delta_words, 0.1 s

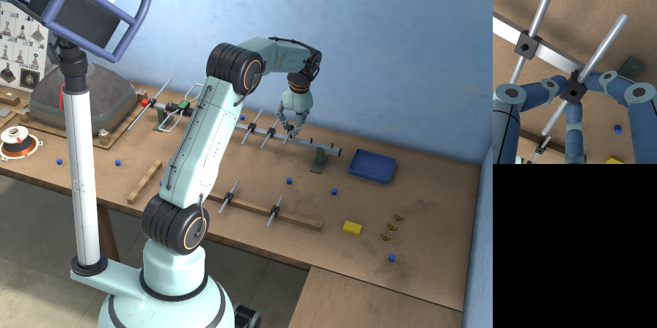R 146 1071 1332, -7 100 3, 93 7 -37, 22, tips 0 -17 147, 18 9 147, -18 9 147. Base. Camera 1915, 0 68 74, 100 0 0

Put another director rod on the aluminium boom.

R down 5 away 4 tipaway 0 close 15t500509496i487493493m513493493 B500500500
